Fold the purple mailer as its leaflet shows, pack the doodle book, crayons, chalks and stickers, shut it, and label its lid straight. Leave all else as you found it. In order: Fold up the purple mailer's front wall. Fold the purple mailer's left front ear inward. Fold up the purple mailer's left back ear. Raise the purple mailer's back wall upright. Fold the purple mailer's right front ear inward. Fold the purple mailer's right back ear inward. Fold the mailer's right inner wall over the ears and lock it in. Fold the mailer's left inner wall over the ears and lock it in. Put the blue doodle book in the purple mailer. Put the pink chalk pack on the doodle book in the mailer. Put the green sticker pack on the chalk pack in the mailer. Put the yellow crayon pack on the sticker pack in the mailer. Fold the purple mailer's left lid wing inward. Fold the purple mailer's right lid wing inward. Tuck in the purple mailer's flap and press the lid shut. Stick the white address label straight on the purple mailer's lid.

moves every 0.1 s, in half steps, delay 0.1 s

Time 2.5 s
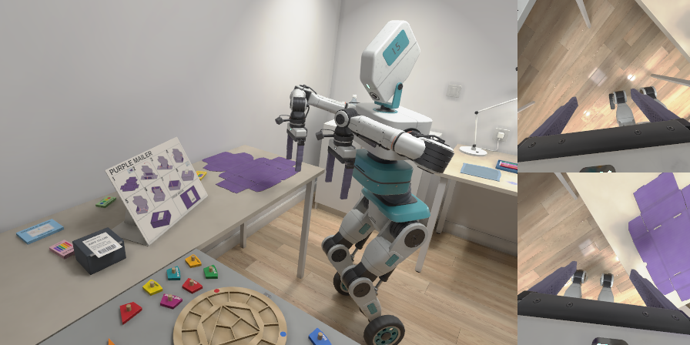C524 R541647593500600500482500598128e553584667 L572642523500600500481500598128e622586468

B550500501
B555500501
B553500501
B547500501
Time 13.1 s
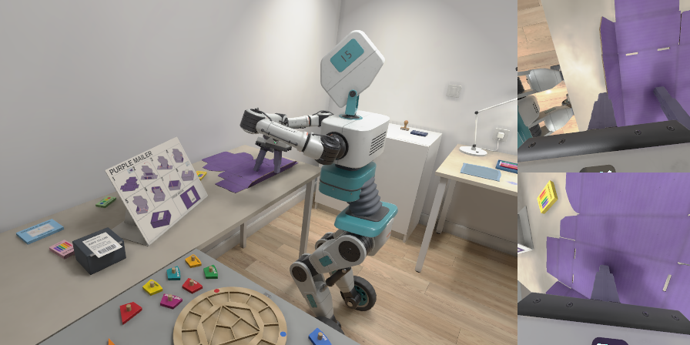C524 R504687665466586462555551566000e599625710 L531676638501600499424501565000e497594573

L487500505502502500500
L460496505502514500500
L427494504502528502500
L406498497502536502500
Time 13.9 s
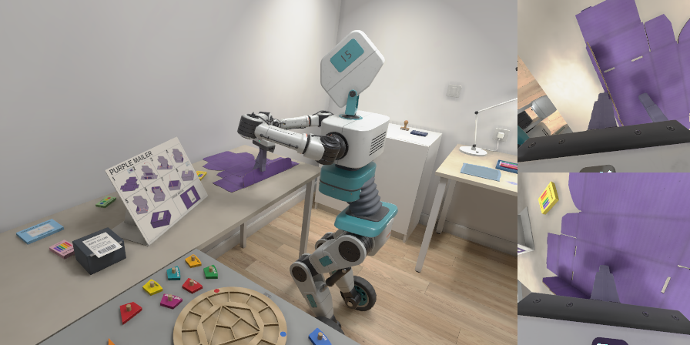C524 R503687665465586461555552566000e599625710 L509675638501600500451501587000e495598565

L468520515502536502500
L481514510502536502500
L494502501500536502500
L513488480500536502500
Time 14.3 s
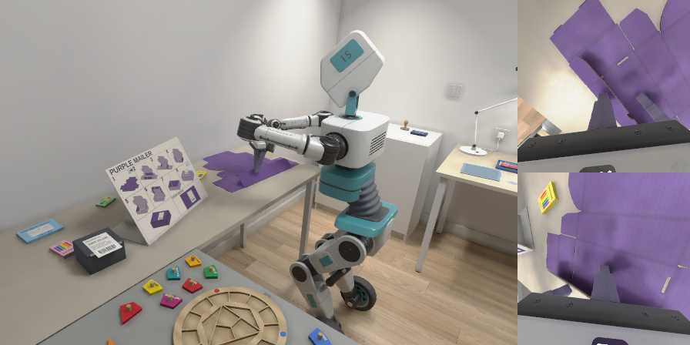C524 R503687665465586461555552566000e599625710 L505678640501600500477500597000e494600566

L527480453502538500500
L521496415500538500500
L506520391498536500500e497510395
L500534400498536500500e502516400
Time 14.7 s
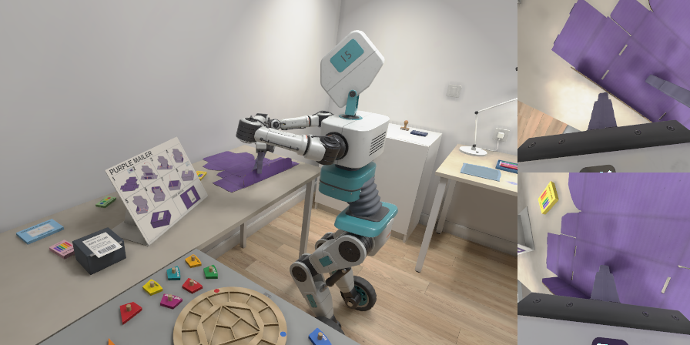C524 R503687665465585461555552566000e599625710 L509676626500600500505500600000e493600550

L497536423500536500500e507520426
L473516463498536500500
L447488500498536500500
L441472536498536500500
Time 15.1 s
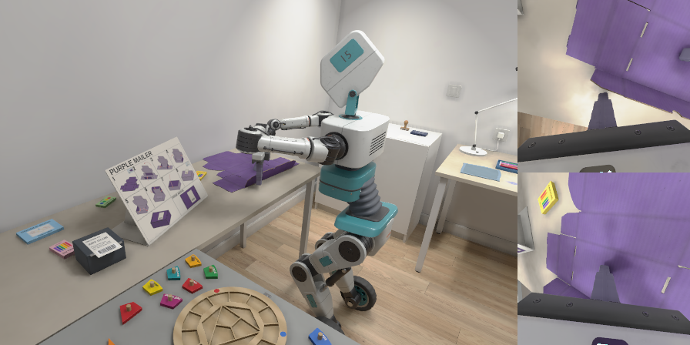C524 R503687665465586461555552566000e599625710 L506681613500600501529499596000e494603539

L451470561498536500500
L476478579500536500500
L501488586502534500500
L522500577500524500500e501492576
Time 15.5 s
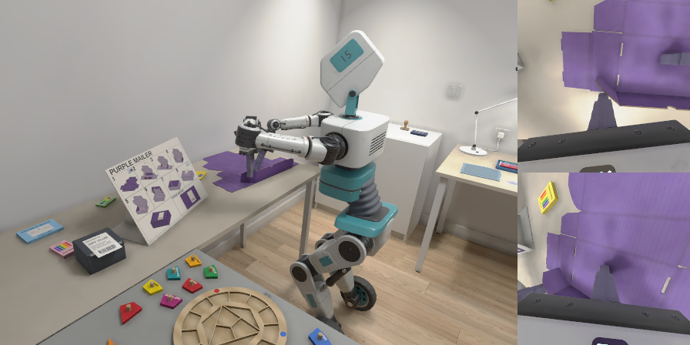C524 R503687665466586461555552566000e599625710 L497675627501600500557500582000e493601554

L531508560502514502500e504494562
R509526496501498494500 L543516545e504500544
L551524528
L549522511500500498500
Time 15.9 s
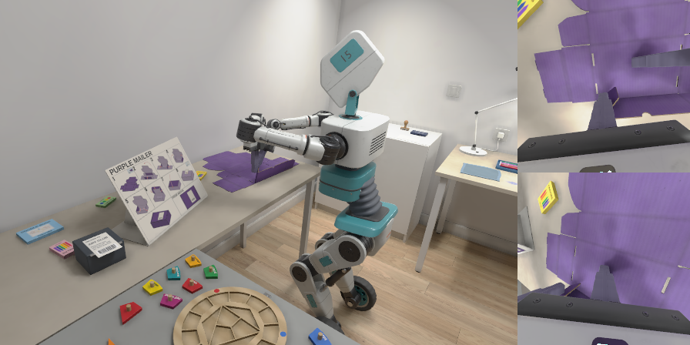C524 R503687665466586461555552566000e599625710 L503677638499600500565501576000e494600564

L544518498
L528512494
L509500498
L486464509
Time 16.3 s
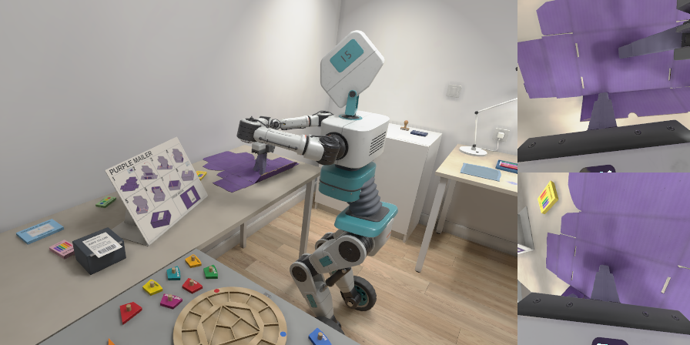C524 R503687665466586462555552566000e599625710 L513680638500600500565500576000e494601567

L465428517
L441432517500500500500
L415456513
L400482506e502494502
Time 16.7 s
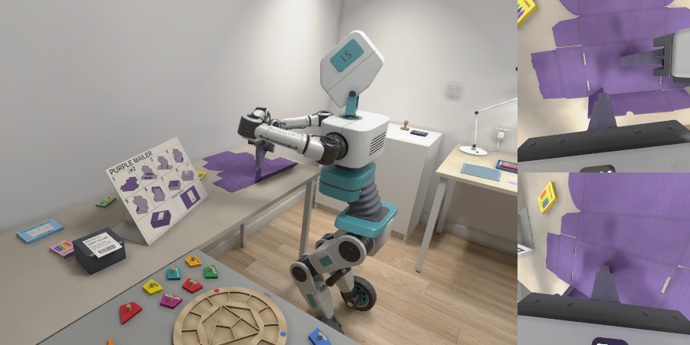C524 R503687665466586462555552566000e599625710 L505669641500600500565500576000e495598567

L395500503
L391508500
L392514498
L395524495
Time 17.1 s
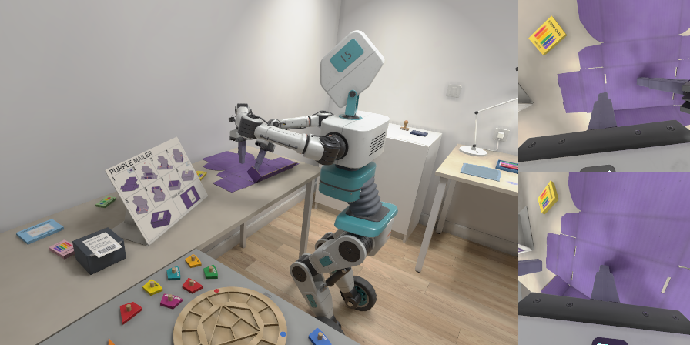C524 R503687665466586462555552566000e599625710 L483667642501600500565500576000e495598568

L399536491
L416556491
L438570492
L464570496
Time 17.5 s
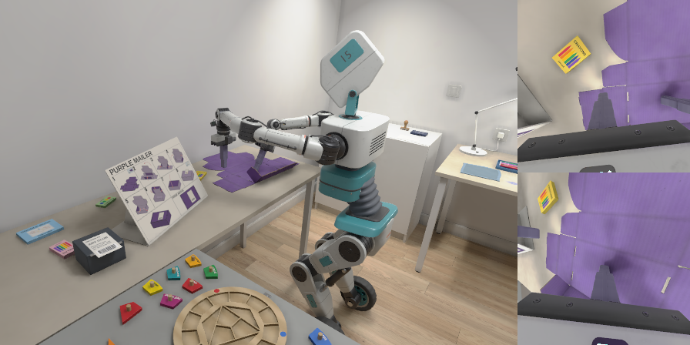C524 R503687665466586462555552566000e599625710 L460676640501600500565499576000e495607574

L485558501
L496534501
L498512500
hold
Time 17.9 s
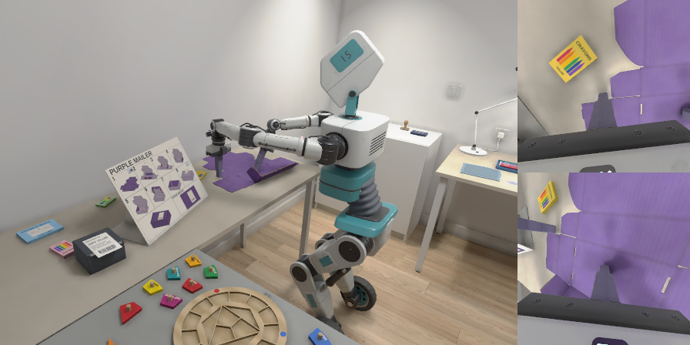C524 R503687665466586462555552566000e599625710 L457686640500600500565500576000e495611575

hold
L491514512500506500500
L487524522500512500500
L497518522
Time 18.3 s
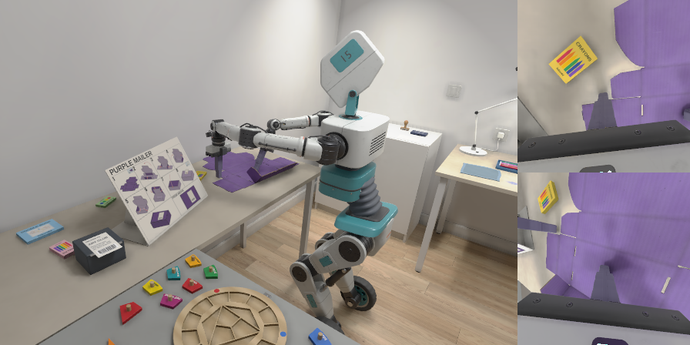C524 R503687665466586462555552566000e599625710 L456688641500600500567500574000e496613579

L506506518
L508506512
hold
L505500507
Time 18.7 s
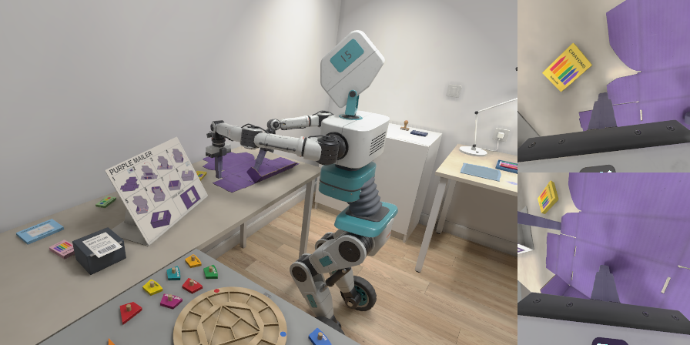C524 R503687665466586462555551566000e599625710 L456688643499600500568501573000e496613581

L505492507
L505482507
L506476510
L511468515
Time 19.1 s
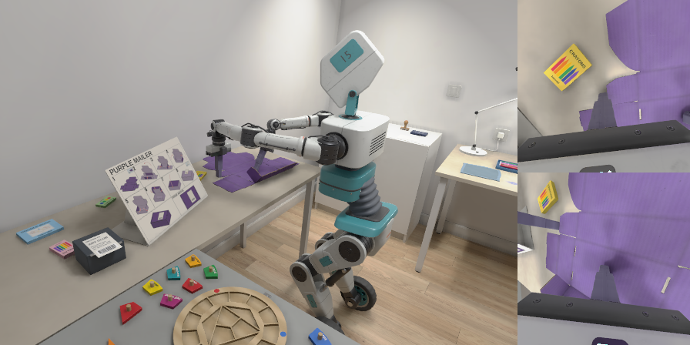C524 R503687665466586462555551566000e599625710 L457686644499600499568501573000e497611581

L511466515
L500488502
L485516486
L483536484
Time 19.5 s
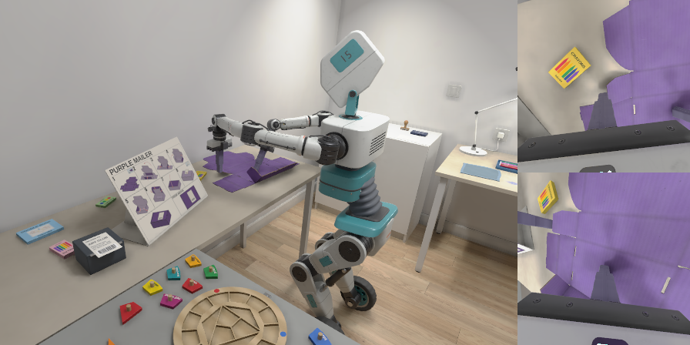C524 R503687665466586462555552566000e599625710 L457682644500600500569501573000e496610581

R509526498 L492542492
L503528505
L509508512
L509498512
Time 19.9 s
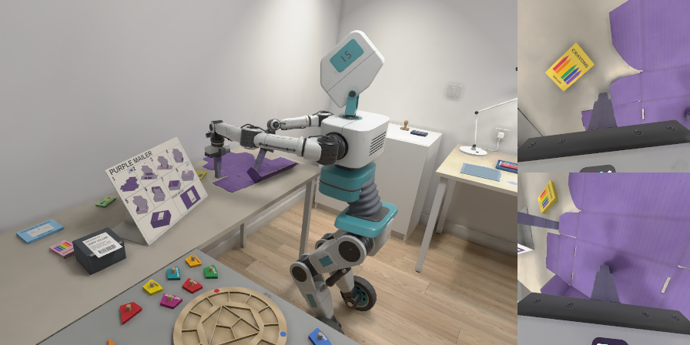C524 R503687665466586461555552566000e599625710 L456688643500600500569500573000e496613581

L505492507
L506484508
L508476510
L513466515
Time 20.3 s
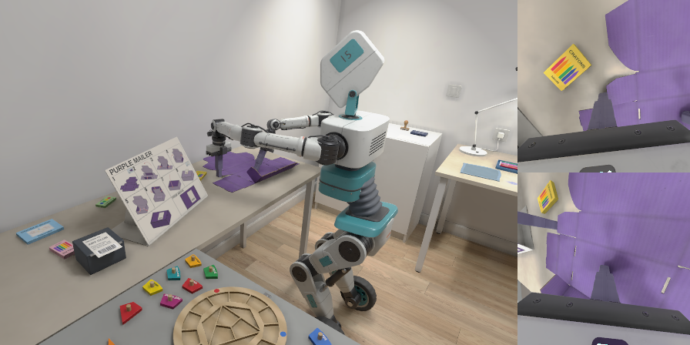C524 R503687665466586461555551566000e599625710 L457685644499600500568501573000e497611581

L519460523
L527462533
L538466541
L549476554
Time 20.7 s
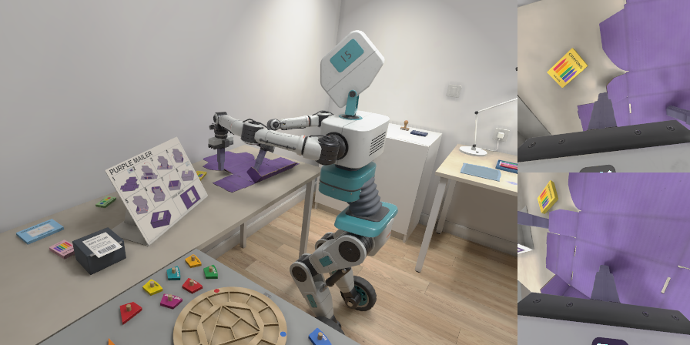C524 R503687665466586462555551566000e599625710 L460677647499600499568501573000e498608583

R509526498 L552488559
L531494536
R509526498
L500500502
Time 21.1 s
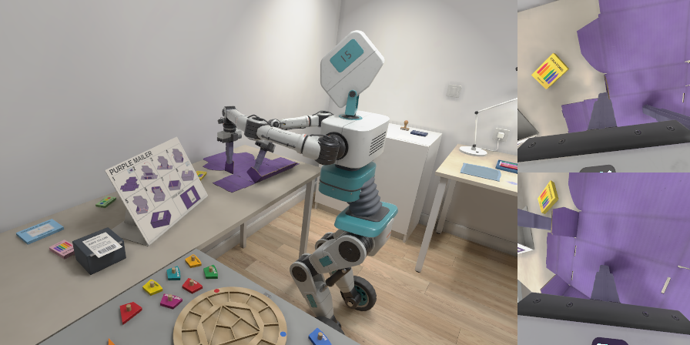C524 R504687665466586461555552566000e599625710 L469673657500600500569501573000e501606589

hold
hold
hold
hold
L518512520e507500516
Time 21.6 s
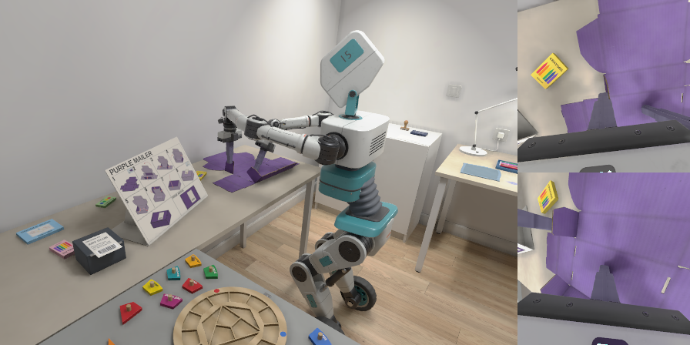C524 R504687665466586461555552566000e599625710 L470673657500600500569500573000e501606589

L538526541e516504530
L540540542
L528550531
L516550520
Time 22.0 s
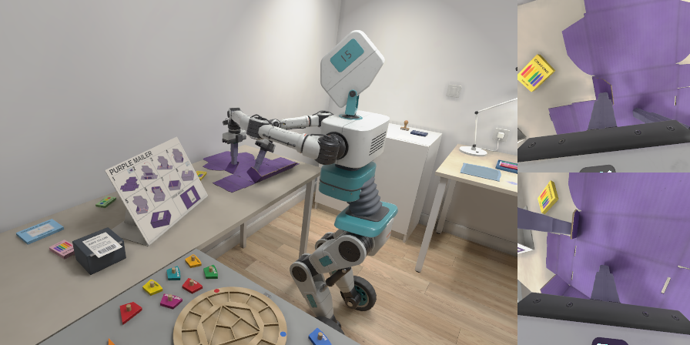C524 R504687665466586461555552566000e599625710 L477679665500600500568500573000e504609595

L509546512
L503528505
L500508502
L498492500500494500500
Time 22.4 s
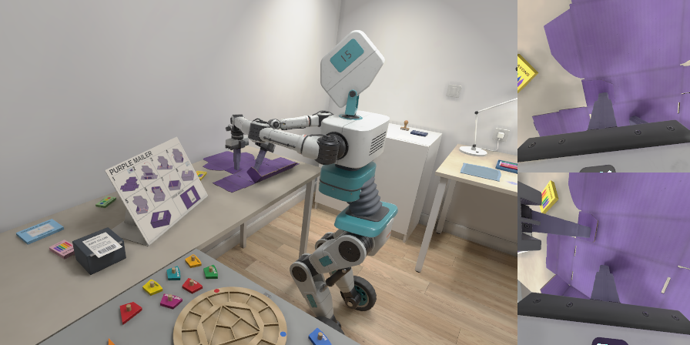C524 R504687665466586462555552566000e599625710 L479686667500600500568500573000e505611597

L497472497500484500540
L493456496502466498540
L493450494502450498540
L490450490502442500540
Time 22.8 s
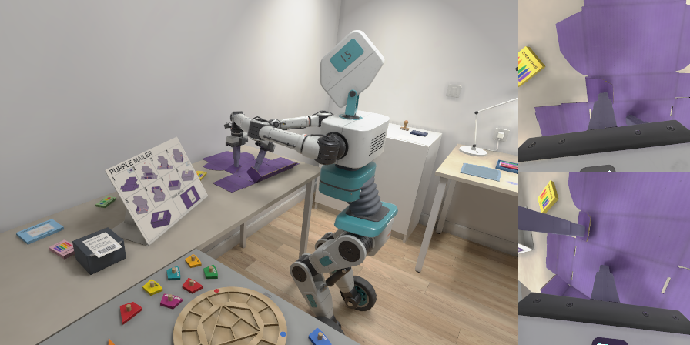C524 R504687665466586461555552566000e599625710 L478679666500600501553499585000e504607595

L489450487502442500540
L487454483502442498540
L484458478504442499540
L480476469504442499540
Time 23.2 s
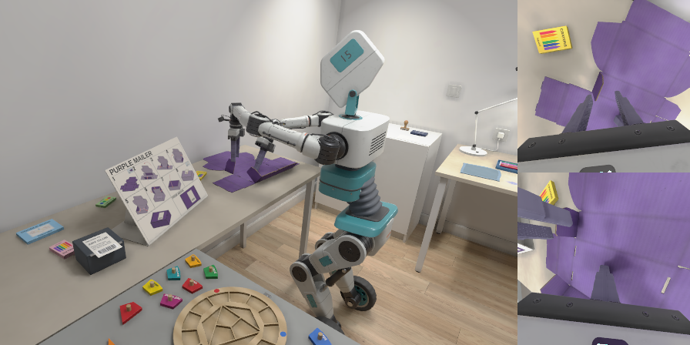C524 R504687665466586461555552566000e599625710 L476669663499600502516498599064e502602591

L479496465502442498540
L484522472502442498524
L491538484502442500500
L495544493502442500500e494508490
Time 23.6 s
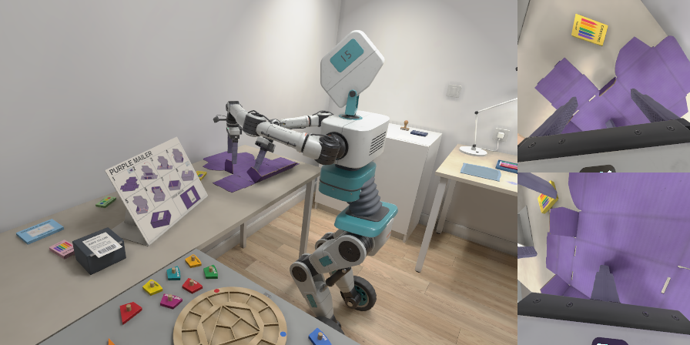C524 R504687665466586461555552566000e599625710 L472667656497600505472495596128e499600583

L496542499502442498500e498506498
L498536500502450498500
L500532502502462500500
L500528502500478500500
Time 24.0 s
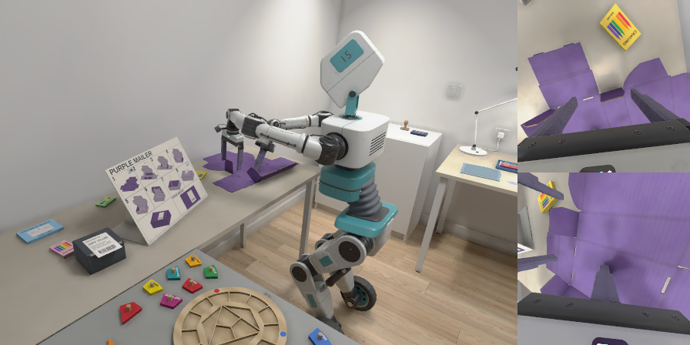C524 R504687665466586461555552566000e599625710 L472677655495600505432493573128e498603581

L500522500
L506510491
L514496483497500495500
L516478483489500487500
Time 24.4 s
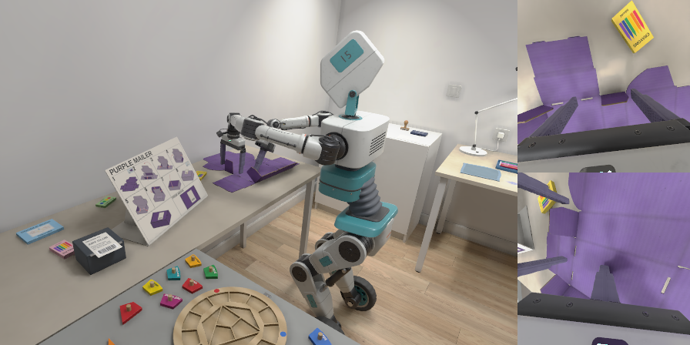C524 R504687665466586461555552566000e599625710 L473680654495600504427494568128e497603580

L516464485482500481500
L525458481479502477500
L530460474481502477500
L536470467484502482500
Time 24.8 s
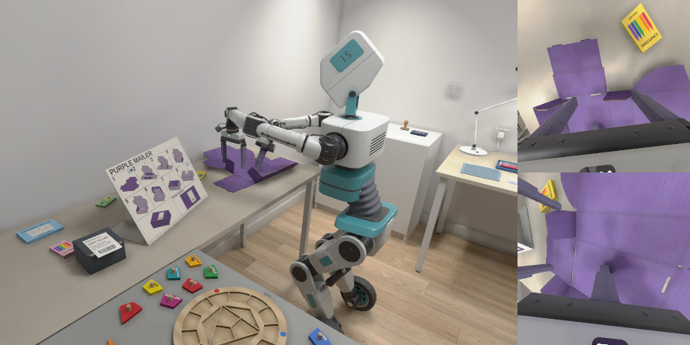C524 R504687665466586461554551566000e599625710 L477671651509599492428511568128e500601587

L541480462487502487500
L545498457495500497500
L543518456503500505500
L532528466508502508500
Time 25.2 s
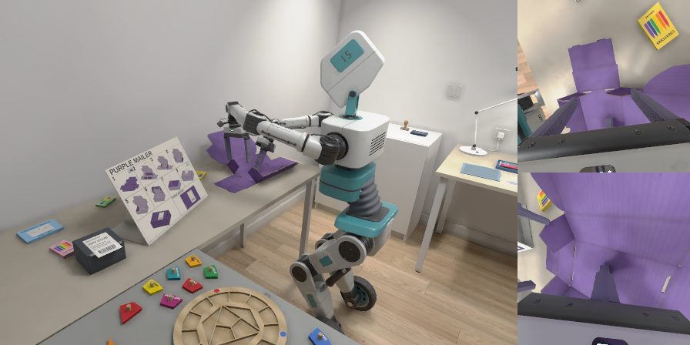C524 R504687665467586461554551566000e599625710 L484666644510599490428514568128e497597575

L519532480508502508476
L512532491503500503500
L509532496498500498460
L509536498498500500460
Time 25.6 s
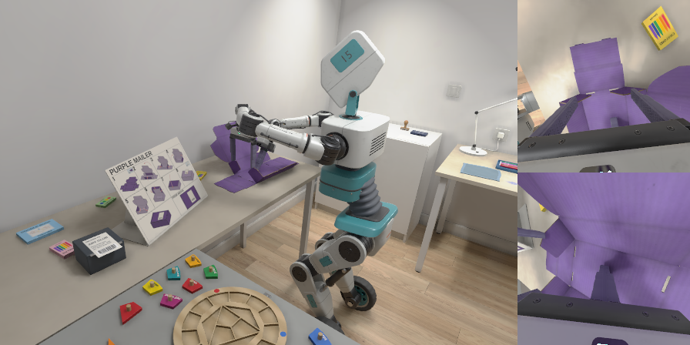C524 R504687665467586461554551566000e599625710 L487667641502600498427503569127e495596568

L507536497500500500460
L506534499500502500460
L508528502500502500500
L507522504502500500500
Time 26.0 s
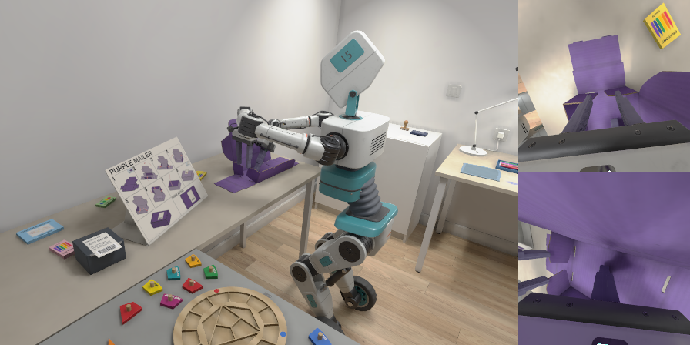C524 R504687665467586461554551566000e599625710 L489670641499600500427499569045e495597566

L507524504
L506524501498502500500
hold
hold
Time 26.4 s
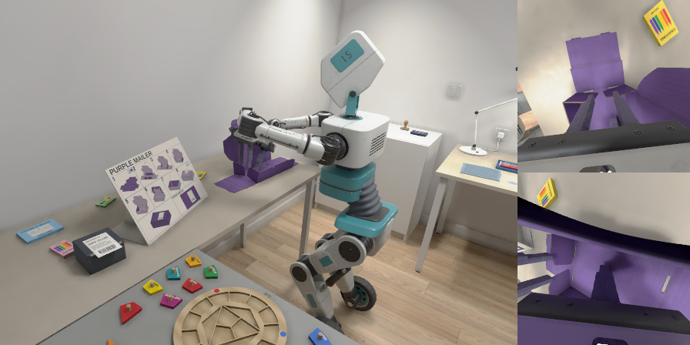C524 R504687665467586461554551566000e599625710 L490671642497600503427496569045e495597566

hold
L501524496498500498491
L498524498500500500481
L498526498
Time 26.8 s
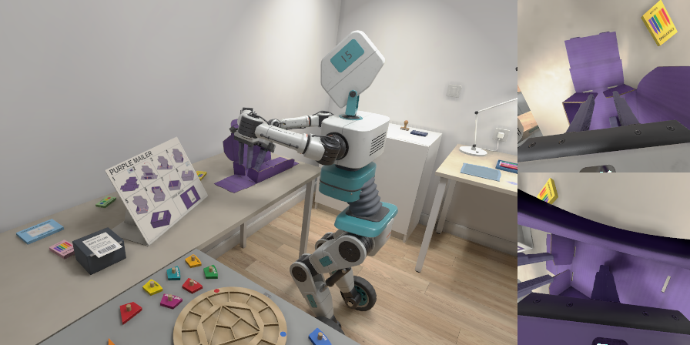C524 R504687665467586461554551566000e599625710 L490671643497600504427495568045e495597566

L499526496498502500500
L498516500500500500500
hold
hold
